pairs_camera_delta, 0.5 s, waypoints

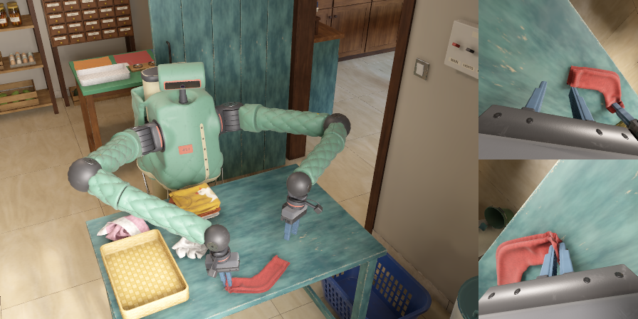R -42 431 1676, 16 83 53, -99 10 14, 7. L 191 275 1769, -9 91 41, -59 28 -76, 44. Base. Camera 1282, -1 -84 -54

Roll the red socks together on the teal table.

R: position x=+6 y=-12 z=-8 rotation rx=+0.4 ry=-6.8 rz=+10.6 grip=-1 | L: position x=+0 y=+0 z=+0 rotation rx=+0.2 ry=+0.1 rz=-0.3 grip=-1 | base forward=+0 left=+0 turn_left=+0.0
